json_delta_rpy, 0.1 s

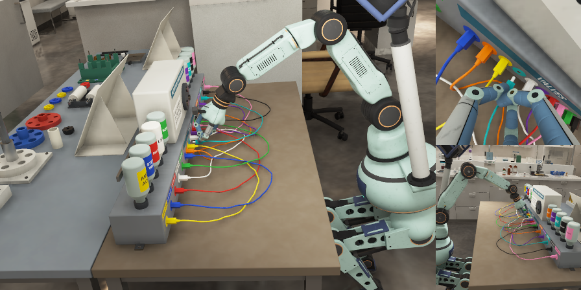R 636 97 60, 53 1 -85, 16 -98 9, 5, tips 0 -7 145, -10 -5 127, -6 12 148. Base. Camera 381 1470 767, 12 -87 -47, -99 -9 -9

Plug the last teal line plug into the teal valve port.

{"arm": {"position": {"x": 1.1, "y": -0.5, "z": 0.0}, "rotation": {"roll": 0.0, "pitch": 0.0, "yaw": -0.3}, "grip": 0.00}}
